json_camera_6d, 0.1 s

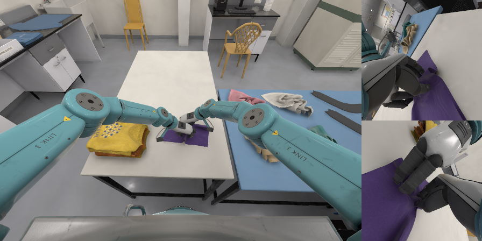R 33 27 782, -2 36 93, -100 -4 0, 0, tips 16 36 124, 21 50 125, 5 46 125. L 26 79 729, 7 41 91, -100 0 7, 28, tips 15 -25 124, 21 -68 126, 4 -69 125. Base. Head 0 52. Camera 1448, 0 -62 -79
{"right": {"position": [0.033, 0.027, 0.782], "rotation": [-0.040, 0.930, -0.365, -0.999, -0.043, 0.001], "gripper": 0.000, "thumb": [0.016, 0.036, 0.124], "index": [0.021, 0.050, 0.125], "middle": [0.005, 0.046, 0.125]}, "left": {"position": [0.026, 0.079, 0.729], "rotation": [-0.029, 0.911, -0.411, -0.997, 0.000, 0.072], "gripper": 0.028, "thumb": [0.015, -0.025, 0.124], "index": [0.021, -0.068, 0.126], "middle": [0.004, -0.069, 0.125]}, "base": [0.000, 0.000, 0.000], "head": [0.000, 0.906]}

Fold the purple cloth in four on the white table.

{"right": {"position": [0.034, 0.029, 0.784], "rotation": [-0.040, 0.930, -0.365, -0.999, -0.042, 0.003], "gripper": 0.000, "thumb": [0.019, 0.069, 0.108], "index": [0.019, 0.027, 0.113], "middle": [0.005, 0.036, 0.118]}, "left": {"position": [0.021, 0.079, 0.730], "rotation": [-0.030, 0.911, -0.412, -0.997, 0.000, 0.073], "gripper": 0.028, "thumb": [0.015, -0.025, 0.125], "index": [0.021, -0.068, 0.126], "middle": [0.004, -0.069, 0.125]}, "base": [0.000, 0.000, 0.000], "head": [-0.002, 0.906]}
